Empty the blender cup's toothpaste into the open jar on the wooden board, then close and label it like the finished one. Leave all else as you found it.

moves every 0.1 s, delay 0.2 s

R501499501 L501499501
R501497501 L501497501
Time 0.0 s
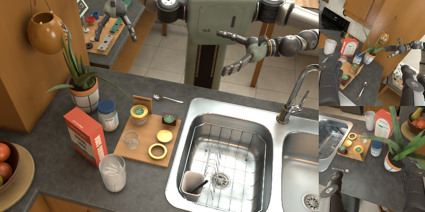C548 R454694514499574432401492493126t500425645i523574647m500574647r477574647e437678625 L556682476400507495493460591126t500576645i523426647m500426647r477426647e691696521

R501492501e500493499 L501492501e500493500
R501485502e500486500 L501486501e500487500
R500479502e500480499 L501479502e500481499
R500475501e500477498 L501474502e499478499
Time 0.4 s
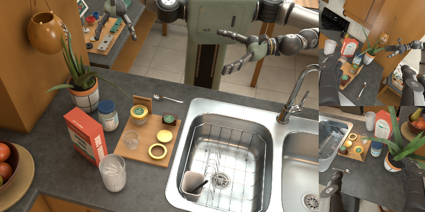C548 R454692514500574432401493492126t500425645i523574647m500574647r477574647e437677625 L556680475400507495493460591126t500576645i523426647m500426647r477426647e691694521

R501478501e500479498 L501477502e499480499
R501481501e499481499 L501481501e499482499
R501479501e499479499 L500480501e500480499
R501477501e500478500 L500478501e500478500
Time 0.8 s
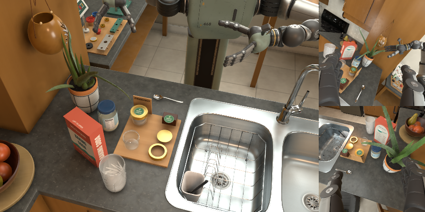C548 R454683514500574433401492492126t500425645i523574647m500574647r477574647e437668625 L556670476400507495492460591126t500576645i523426647m500426647r477426647e691686521

R501480502e500480499 L501480502e500481500
R501480502e499481499 L501480501e500481500
R501480501e499480499 L501480501e500480500
R501479501e500479499 L501479501e500479500
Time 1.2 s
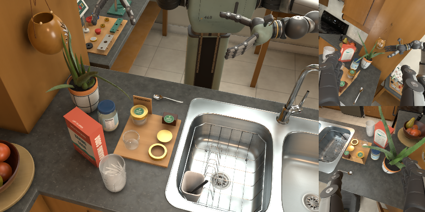C548 R454674514500574433401492492126t500425645i523574647m500574647r477574647e437659625 L556661476400507495493460591126t500576645i523426647m500426647r477426647e691677521

R501480501e500480500 L501480502e500481500
R500480502e500481499 L501480502e500482500
R500481502e499482499 L501482501e500483499
R501483501e499482500 L501483501e500482500
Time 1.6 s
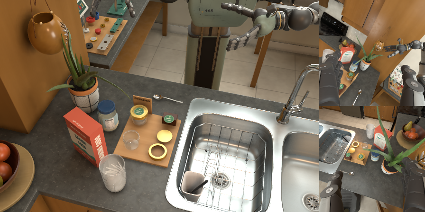C548 R454665514500574433401492492126t500425645i523574647m500574647r477574647e437650625 L556653476400507495493460591126t500576645i523426647m500426647r477426647e691668521

R501488501e499485500 L501487501e500484500
R501494501 Le500493500
hold
hold
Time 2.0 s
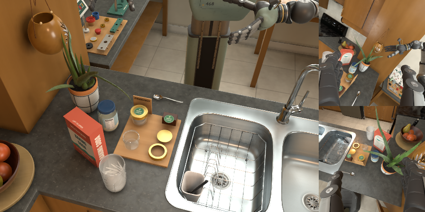C548 R454660514500574433401493493126t500425645i523574647m500574647r477574647e437643625 L556647475400507495493460591126t500576645i523426647m500426647r477426647e691661521

hold
hold
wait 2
R501498499499500498500
R501496496498501496500
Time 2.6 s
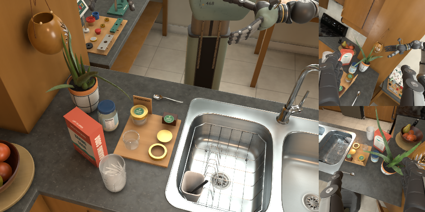C548 R454659514500574433401493492126t500425645i523574647m500574647r477574647e437643625 L556647475400507495492460591126t500576645i523426647m500426647r477426647e691661521

R500495493498502494500
R500494490498502492500e491505487
R501493487497502489500e488510483
R501491484497503487500e486512480
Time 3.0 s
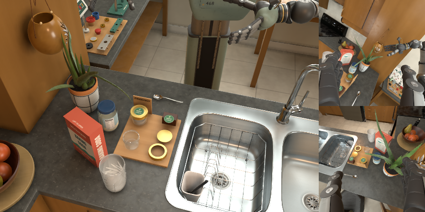C548 R454658512502572431400498494126t500425645i523574647m500574647r477574647e436644624 L556647475400507495492460591126t500576645i523426647m500426647r477426647e691661521

R501491481497504485500e486513478
R502490478497504483500e487512475
R502489475497504482500e487513474
R503489472498504480500e487513468
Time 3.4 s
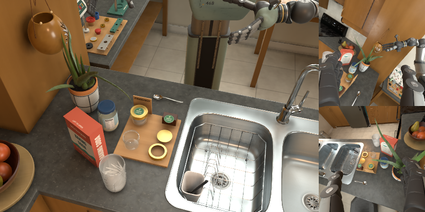C548 R454654503514567427402520499126t500425645i523574647m500574647r477574647e431649615 L556647475400507495492460591126t500576645i523426647m500426647r477426647e691661521

R504489469499504479500e487514462
R506489466500505478500e488514460
R508489463502505477500e490511458
R510490461503504476500e493510455 L501499502
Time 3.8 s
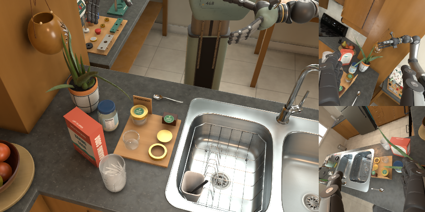C548 R455650490529559424413549504126t500425645i523574647m500574647r477574647e425654602 L556647475400507495492460591126t500576645i523426647m500426647r477426647e691661521

R513491458505504475500e496510451
R517491457507504476500e499507449
R521492455508504477500e503505447
R525492453509504477500e507502447
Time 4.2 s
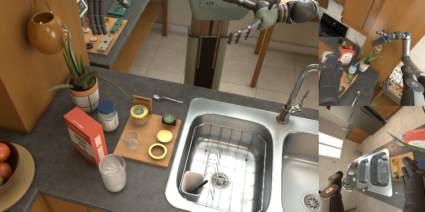C548 R460646472545550426437576513126t500425645i523574647m500574647r477574647e422659583 L555647476400507495492460591126t500576645i523426647m500426647r477426647e691661521

R530493452511504478500e511498446
R534493453513504479500e515494446
R539493453514504481500e520491444
R542494455514504483500e523489448
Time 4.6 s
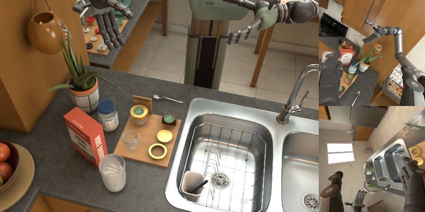C548 R470643451557544430467590529126t500425645i523574647m500574647r477574647e424660560 L555647475400507495492460591126t500576645i523426647m500426647r477426647e691660521

R547495457515504484500e527486450
R549495461516505486500e530484454
R552495463516506488500e534481456
R552495467515506490500e536479461
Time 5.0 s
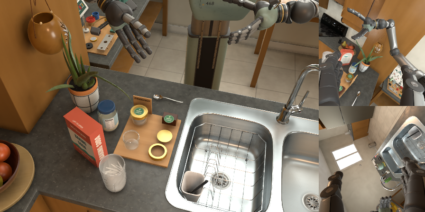C548 R489641431565543437492586551126t500425645i523574647m500574647r477574647e433655537 L555647475400507495492460591126t500576645i523426647m500426647r477426647e691660521

R552495471514507492500e539479463
R551495474514508494500e541479468
R550496477513508495500e542478472
R548495480512509496500e543478477
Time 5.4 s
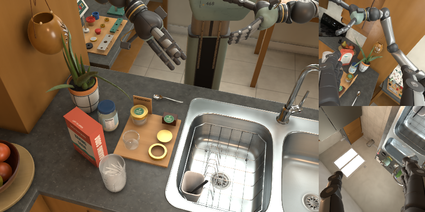C548 R508640417566547441508573567126t500425645i523574647m500574647r477574647e449646520 L556647475400507495492460591126t500576645i523426647m500426647r477426647e691660521

R545495484510509497500e542479480
R542494487509509497500e541481484
R538494489508509498500e541481487
R535494492507509499500e540481491
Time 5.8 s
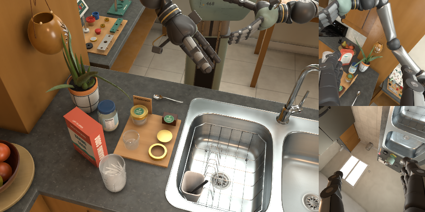C548 R531638406562554443523557579126t500425645i523574647m500574647r477574647e466636510 L556647475400507495493460591126t500576645i523426647m500426647r477426647e691661522

R532494494506509499500e538483493
R528493495505509499500e536486496
R524493497503508499500e531488496
R521494498502507500500e529490498
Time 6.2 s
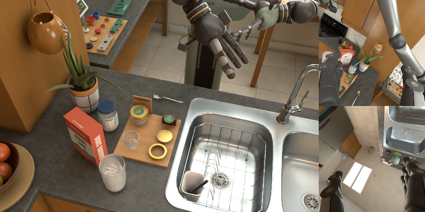C548 R545636402556559442534547581126t500425645i523574647m500574647r477574647e482628506 L556647475400507495493460591126t500576645i523426647m500426647r477426647e691660522

R517494499502506500500e526491500
R514495500502505500500
R511495501501504499500
R507497501500503499500
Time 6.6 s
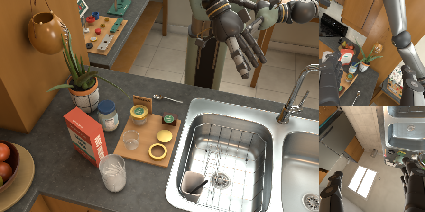C548 R554634400550561439543544579126t500425645i523574647m500574647r477574647e493624505 L556647475400507495493460591126t500576645i523426647m500426647r477426647e691661522

R504498501500502500500
hold
hold
hold
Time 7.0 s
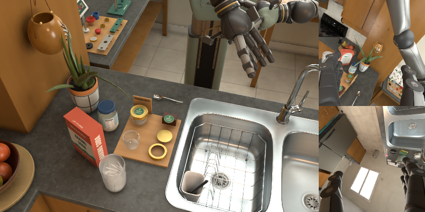C548 R558633399548562438546543578126t500425645i523574647m500574647r477574647e498622505 L556647475400507495493460591126t500576645i523426647m500426647r477426647e691660522

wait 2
R499499503
R499499505
hold
R498500503
hold
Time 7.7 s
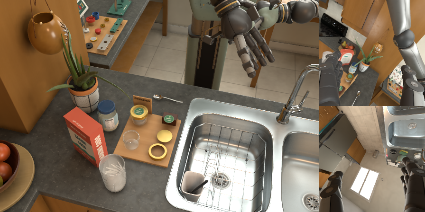C548 R558633400548562438546543578126t500425645i523574647m500574647r477574647e498622505 L556647475400507495493460591126t500576645i523426647m500426647r477426647e691660522

hold
B500499499
B501496491
B503491477
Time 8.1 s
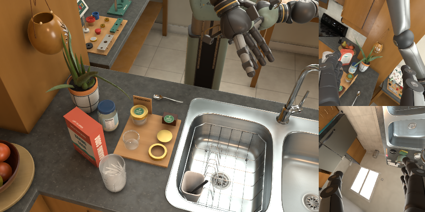C548 R557633400548562438546543578126t500425645i523574647m500574647r477574647e498622505 L556647475400507495493460591126t500576645i523426647m500426647r477426647e691660522

B505486461
B506480447
B507475437
B507473431
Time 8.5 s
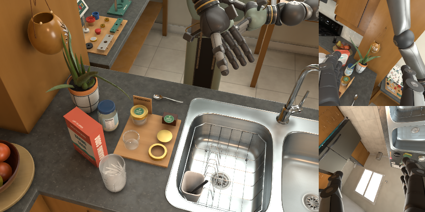C548 R543633400544562435550543575126t500425645i523574647m500574647r477574647e489622509 L547646476400506501498460592126t500576645i523426647m500426647r477426647e683660513

B507473430
B507473430
B507475437
B506479444
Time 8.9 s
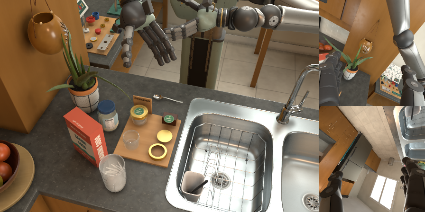C548 R484633408528562427566543561126t500425645i523574647m500574647r477574647e461622524 L504647481403507524519460589126t500576645i523426647m500426647r477426647e652660489

B505484457
B503489470
R505499501 B502495486
hold
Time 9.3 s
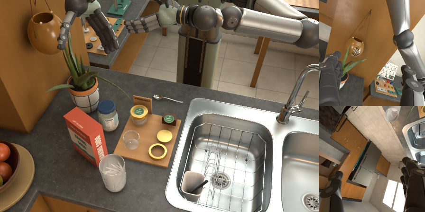C548 R447633421517562423575543551126t500425645i523574647m500574647r477574647e441622541 L478647490408507538532460586126t500576645i523426647m500426647r477426647e623660474

hold
hold
hold
hold
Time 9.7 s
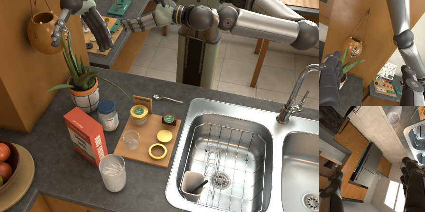C548 R446633422516562423575543550126t500425645i523574647m500574647r477574647e438622543 L478646490408507539534460585126t500576645i523426647m500426647r477426647e619660472

hold
hold
hold
hold
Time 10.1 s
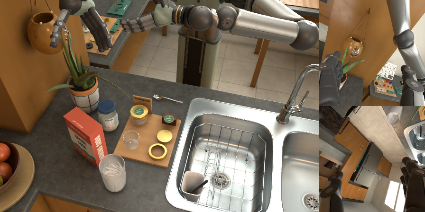C548 R445633422516562423576543550126t500425645i523574647m500574647r477574647e438622543 L477647491408507539534460585126t500576645i523426647m500426647r477426647e619660472

L498505497510498496500
L494512492521496491500
L490519485533494487500
L489524481542491484500
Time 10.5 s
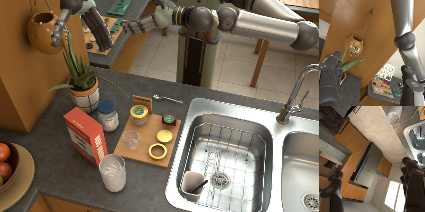C548 R446633422516562423575543550126t500425645i523574647m500574647r477574647e438622543 L477648489408507538530450581126t500576645i523426647m500426647r477426647e619661472

L489527480546489483500
L490526480547488483500
L492525479547487485500e493513498
L492526479548485486500
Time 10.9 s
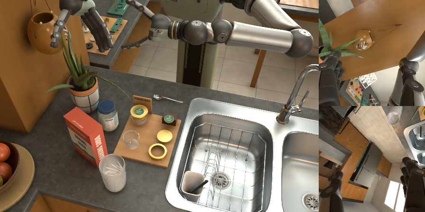C548 R445633422516562423575543550126t500425645i523574647m500574647r477574647e438622543 L472659480405508530504408538126t500576645i523426647m500426647r477426647e616668471

L492527479548485488500
L493526479547485490500
L495526478547485491500
L496526478548484493500
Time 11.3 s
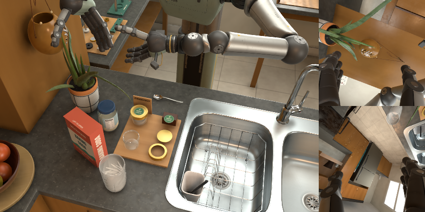C548 R445633422516562423575543550126t500425645i523574647m500574647r477574647e438622543 L468671470402511517484407467126t500576645i523426647m500426647r477426647e614675471

L496526478548483495500e493517501
L496526478549483497500
L497525478548483499500
L498527477549482500500
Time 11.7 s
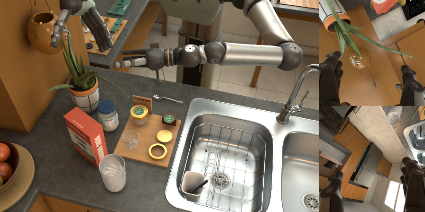C548 R445633422516562423575543550126t500425645i523574647m500574647r477574647e438622543 L467681461401514504489447416126t500576645i523426647m500426647r477426647e613683471

L499526478547482502500
L499526477548482504500
L500526477548481506500
L501526477547481508500e493522507
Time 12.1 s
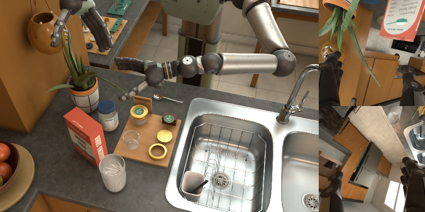C548 R445633422516562423575543550126t500425645i523574647m500574647r477574647e438622543 L466694449402517488516525404126t500576645i523426647m500426647r477426647e610692473

L501526477546481510500
L502525477546480511500
L503525477545480513500
L503526477544480515500
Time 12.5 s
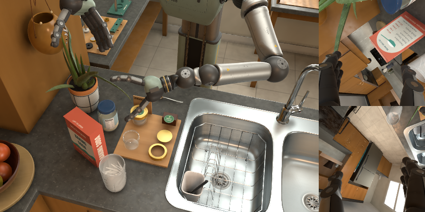C548 R445633422516562423575543550126t500425645i523574647m500574647r477574647e438622543 L466705438405519474530582451126t500576645i523426647m500426647r477426647e608702476

L503526477543480516500
L504525477543479518500
L505525478542479520500e484526516
L505525478542479522500e482525517
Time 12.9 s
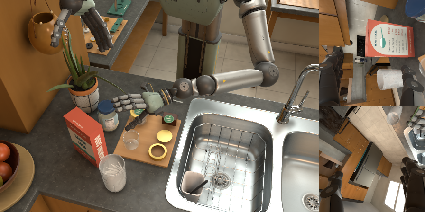C548 R445633422516562423575543550126t500425645i523574647m500574647r477574647e438622543 L467716428410521462518598512126t500576645i523426647m500426647r477426647e603714482

L505524477541479523500e479526519
L506525477539479524500e476525520
L507527475539479526500e475523521
L508526475537481526500
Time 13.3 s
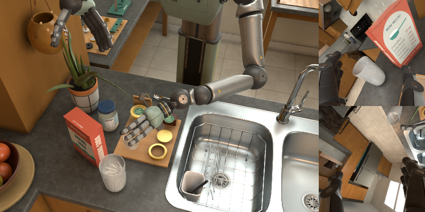C548 R445633422516562423575543550126t500425645i523574647m500574647r477574647e438622543 L469728416418523448472564572126t500576645i523426647m500426647r477426647e596725490

L507522479530485522500
L505516486521490516500
L503508493511494509500
L501501499503498503500
